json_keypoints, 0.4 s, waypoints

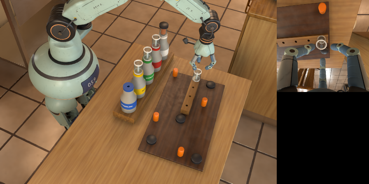R 544 265 134, 0 1 -100, 49 87 1, 50, tips 0 -33 146, 28 16 146, -29 16 146. Base. Camera 725 -801 1145, -28 59 -76, 90 44 1
{"arm": {"points": [543.6, 263.6, 254.2, 526.6, 234.3, 133.9, 561.2, 294.9, 134.5], "thumb": [0.0, -33.2, 146.4], "index": [28.4, 16.5, 146.0], "middle": [-28.5, 16.0, 146.3]}, "base": [0.0, 0.0, 0.000]}

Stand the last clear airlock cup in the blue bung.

{"arm": {"points": [539.6, 258.5, 196.5, 522.6, 229.2, 76.2, 557.2, 289.9, 76.8], "index": [28.9, 17.0, 146.0], "middle": [-28.8, 16.2, 146.4]}}
